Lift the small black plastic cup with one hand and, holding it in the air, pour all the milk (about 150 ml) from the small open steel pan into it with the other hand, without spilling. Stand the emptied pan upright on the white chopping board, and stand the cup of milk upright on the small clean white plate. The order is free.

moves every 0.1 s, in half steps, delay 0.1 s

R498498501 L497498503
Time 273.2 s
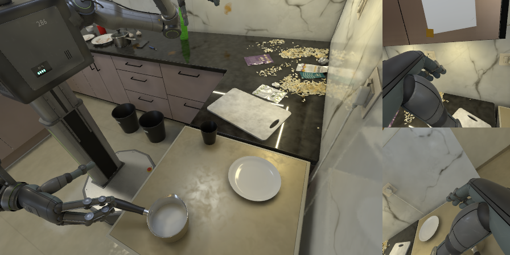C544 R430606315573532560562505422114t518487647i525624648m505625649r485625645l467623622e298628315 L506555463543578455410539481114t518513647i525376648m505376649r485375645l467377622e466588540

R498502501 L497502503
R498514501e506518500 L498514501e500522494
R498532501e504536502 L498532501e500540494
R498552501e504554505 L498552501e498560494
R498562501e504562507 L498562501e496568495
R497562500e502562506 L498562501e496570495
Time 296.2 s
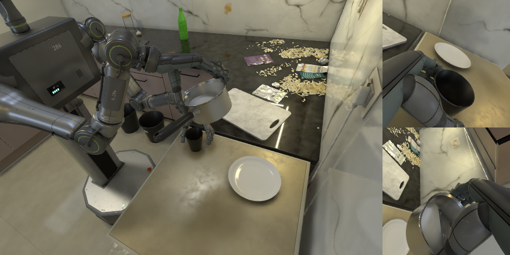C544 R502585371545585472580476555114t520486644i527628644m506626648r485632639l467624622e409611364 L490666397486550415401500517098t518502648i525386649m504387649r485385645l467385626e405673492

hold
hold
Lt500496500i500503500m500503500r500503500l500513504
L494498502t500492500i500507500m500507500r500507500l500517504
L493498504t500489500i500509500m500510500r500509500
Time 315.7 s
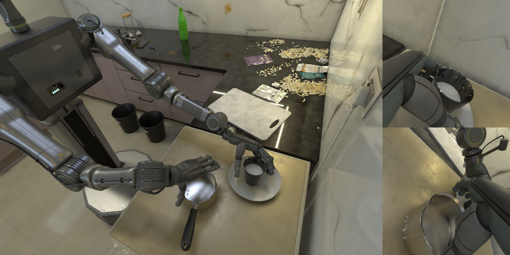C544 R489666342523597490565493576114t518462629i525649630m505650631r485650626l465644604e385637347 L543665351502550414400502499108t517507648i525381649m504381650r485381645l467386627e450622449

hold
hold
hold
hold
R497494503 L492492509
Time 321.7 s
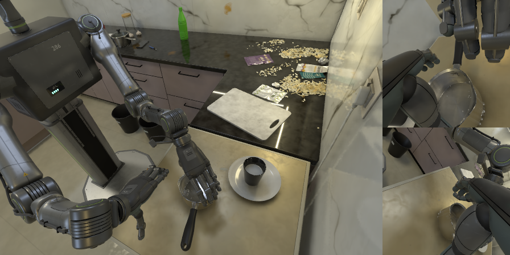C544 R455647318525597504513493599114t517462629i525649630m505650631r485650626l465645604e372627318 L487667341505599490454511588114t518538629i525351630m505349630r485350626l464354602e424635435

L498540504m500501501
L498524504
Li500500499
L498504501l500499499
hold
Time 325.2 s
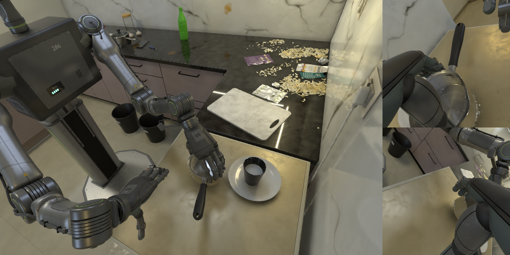C544 R455647318525597504513493599114t517462629i525649630m505650631r485650626l465645604e372627318 L498656361505599491449510586114t518512645i526376647m505375649r485370641l467377622e432639446

L569484636503492500500r501509503
L569486636503492500500r501511503l500499499
L569488636503494500500
L569490636501494502500
L569492636501492502500
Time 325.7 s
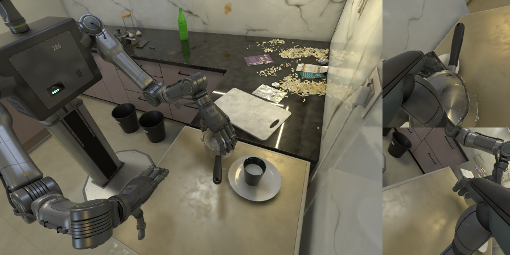C544 R455647318525597504513493599114t517462629i525649630m505650631r485650626l465645604e372627318 L513654388505600493445509583114t519513645i525376647m505375649r484371642l467377622e443642466

L568496637501492502500i498506502r502511503l500499499
L568496637501492502500
L568496634501492502500
L569498636501492502500
L568502634502492499500r503512503
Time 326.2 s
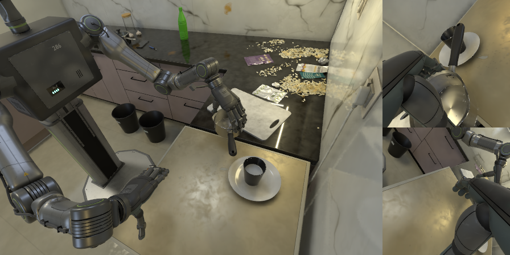C544 R455647318525597504513493599114t517462629i525649630m505650631r485650626l465645604e372627318 L527654416504600494440507580114t519513644i525375647m505376649r484371643l466376621e453640488

L568504634502492499500
L568508634502492499500
L567512633500492500500
L566514626499490498500
L561518617499492498500
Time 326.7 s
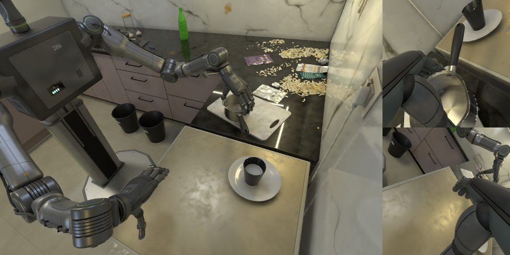C544 R455647318525597504513493599114t517462629i525649630m505650631r485650626l465645604e372627318 L542657442504600495436507577114t519513644i525375647m505376649r484372643l466376621e458635509

L551522599502492499500
L539524580502494499500
L526522552
L515516532t496487502i498506501m502512501
L506508516499498498500
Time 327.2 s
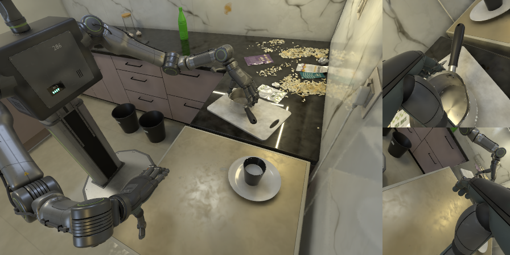C544 R455647318524597504513493599114t517462629i525649630m505650631r485650626l465645604e372627318 L550662458504600495433507574114t519513644i525376647m505376649r484372643l466376621e460632518

hold
hold
hold
hold
hold
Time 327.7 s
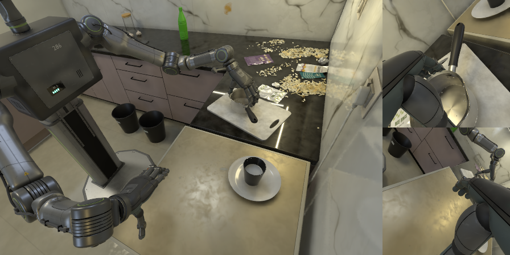C544 R455647318524597504513493599114t517462629i525649630m505650631r485650626l465645604e372627318 L551663459505600494433507574114t519513644i525376647m505376649r485372643l466376621e459632519

L496494498
L495494497
L493492495i498504501
hold
hold
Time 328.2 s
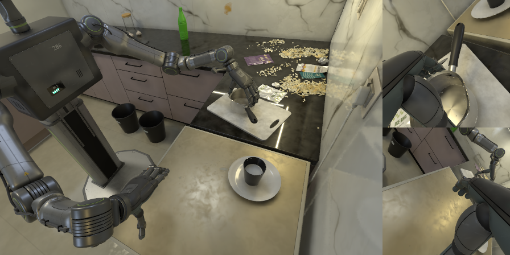C544 R455647318524597504513493599114t517462629i525649630m505650631r485650626l465645604e372627318 L551663458505600494433507574114t519513644i525376647m505376649r485372643l466376621e459632519

hold
hold
L497498500
L497502500
L497506500
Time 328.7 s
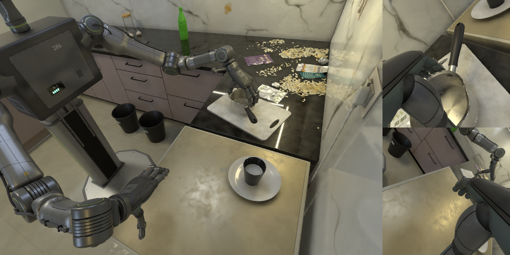C544 R455647318524597504513493599114t517462629i525649630m505650631r485650626l465645604e372627318 L551663458505600494433507574114t519513644i525376647m505376649r485372643l466376621e459632518

L497508500
L497508500
L497508500
L497508500
L497508500
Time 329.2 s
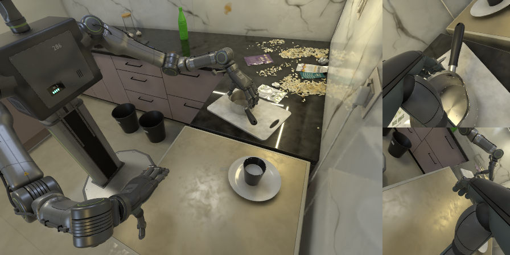C544 R455647318524597504513493599114t517462629i525649630m505650631r485650626l465645604e372627318 L551666458505600494433507574114t519513644i525376647m505376649r485372643l466376621e459633518

L497494500
hold
hold
L497494500t495487502i499503501m500512502
hold
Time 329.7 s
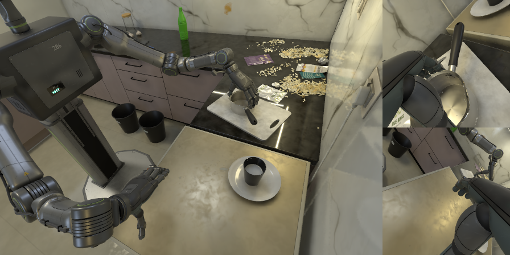C544 R455647318524597504513493599114t517462629i525649630m505650631r485650626l465645604e372627318 L551666458505600494433507574114t519513644i525375647m506376649r485372643l466376621e459633518

hold
L497496500t497490502i499503501m500510501r502508502
Lt499496500i500501500m500504500r501504501
Lt500500499i500500499m500500499r500499500
Lt500501500i500499500m500499500l500499499
